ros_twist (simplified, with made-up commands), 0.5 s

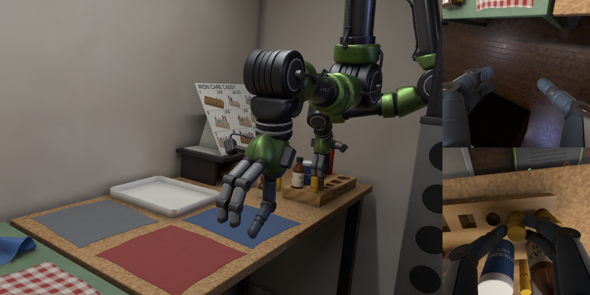R 285 -248 889, -2 1 -100, 1 100 1, 20, tips 0 -20 145, 12 17 146, -12 16 147. L 93 553 1002, 2 52 -86, -3 -86 -52, 60, tips 0 39 145, 12 -38 146, -12 -38 146. Base. Camera -210 1039 1226, 58 -79 -19, -80 -60 6

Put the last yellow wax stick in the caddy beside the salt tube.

right_twist: {linear: {x: 0.000, y: 0.000, z: 0.000}, angular: {x: 0.00, y: 0.00, z: 0.00}}
right_gripper: {position: 0.023}
right_thumb: {thumb_x: 0.000, thumb_y: -0.001, thumb_z: 0.000}
right_index: {index_x: 0.000, index_y: 0.003, index_z: 0.000}
right_middle: {middle_x: 0.000, middle_y: 0.003, middle_z: 0.000}
left_twist: {linear: {x: 0.000, y: 0.000, z: 0.000}, angular: {x: 0.00, y: 0.00, z: 0.00}}
left_gripper: {position: 0.061}
left_thumb: {thumb_x: 0.000, thumb_y: 0.000, thumb_z: 0.000}
left_index: {index_x: 0.000, index_y: 0.000, index_z: 0.000}
left_middle: {middle_x: 0.000, middle_y: 0.000, middle_z: 0.000}
cmd_vel: {linear: {x: 0.000, y: 0.000}, angular: {z: 0.000}}
